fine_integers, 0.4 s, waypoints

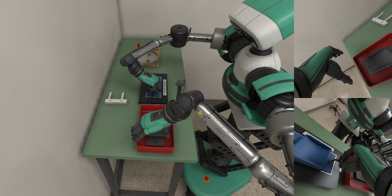R 473 -43 73, -9 9 -99, -99 10 10, 0, tips 15 38 125, 25 53 126, 6 53 125, -10 43 56, -22 42 51. L 464 278 169, 0 1 -100, -100 1 0, 96, tips 15 10 124, 21 -102 125, 4 -104 125, -12 -104 121, -28 -102 104. Base. Camera 448 622 695, 6 -70 -71, -100 -7 -2
47256,-4324,7314,20868,-23265,-2032,0,1548,3813,12458,2493,5264,12606,626,5342,12521,-1002,4329,5625,-2216,4154,5094,46355,27820,16889,-22040,22300,22,9600,1513,967,12380,2133,-10209,12545,368,-10383,12529,-1238,-10422,12136,-2760,-10150,10384,0,0,0

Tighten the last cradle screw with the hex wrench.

47627,-4434,7253,19131,-24810,-2022,0,1802,5429,11903,2224,4398,12281,519,4461,12037,-1010,4342,5572,-2174,4165,5162,46381,27823,16912,-22061,22316,125,9600,1523,1062,12389,2127,-10313,12561,373,-10328,12552,-1233,-10387,12138,-2791,-10311,10343,8,2,-1
